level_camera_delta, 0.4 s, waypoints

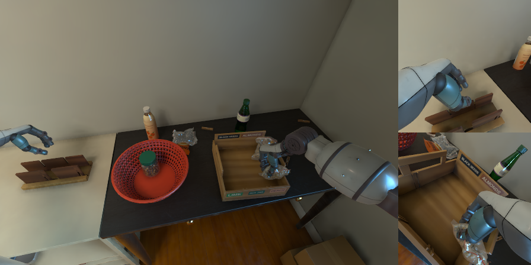R 315 712 495, 5 97 -23, -36 23 90, 16, tips 24 30 155, 30 66 156, 5 67 155. L -674 599 527, 41 91 10, 14 4 -99, 27, tips 22 -34 153, 30 -81 154, 5 -81 154. Base. Head 12 44. Camera 1528, 0 69 72, 100 0 0

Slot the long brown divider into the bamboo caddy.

R500500500500500500485t498510498i500495498m500498499 L572488506499505490487t500492500i500505500m501507500 B500500500 E499500
